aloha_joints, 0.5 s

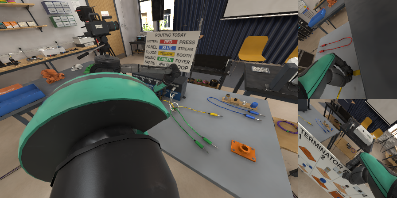R joints 137 45 -123 54 -42 80 141, 582 -330 372, -6 0 -100, 71 70 -4, 0, tips 15 40 125, 21 53 126, 5 51 123, -13 48 122, -27 49 108. L joints 80 94 -89 100 71 -100 149, 315 581 46, 12 -4 -99, 77 -62 11, 2, tips 14 -37 125, 24 -53 126, 6 -55 126, -10 -40 66, -21 -39 59. Torso joints 276. Base. Head 69 37. Camera 71 81 481, 23 74 -63, 93 -36 -9
[1.391, 1.641, -1.554, 1.738, 1.233, -1.748, 2.594, 0.02, 0.014, -0.037, 0.125, 0.024, -0.053, 0.126, 0.006, -0.055, 0.126, -0.010, -0.040, 0.066, -0.021, -0.039, 0.059, 2.389, 0.780, -2.149, 0.941, -0.740, 1.395, 2.468, 0.00, 0.015, 0.040, 0.125, 0.021, 0.053, 0.126, 0.005, 0.051, 0.123, -0.013, 0.048, 0.122, -0.027, 0.049, 0.108, 0.276, 0.000, 0.000, 0.000, 1.204, 0.652]

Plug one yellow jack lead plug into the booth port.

[1.390, 1.572, -1.542, 1.632, 1.227, -1.748, 2.554, 0.00, 0.016, -0.050, 0.122, 0.022, -0.046, 0.124, 0.006, -0.047, 0.123, -0.010, -0.040, 0.064, -0.021, -0.039, 0.059, 2.384, 0.770, -2.148, 0.929, -0.737, 1.396, 2.468, 0.00, 0.015, 0.073, 0.108, 0.019, 0.030, 0.115, 0.005, 0.043, 0.118, -0.012, 0.044, 0.120, -0.027, 0.049, 0.108, 0.276, 0.000, 0.000, 0.001, 1.203, 0.651]
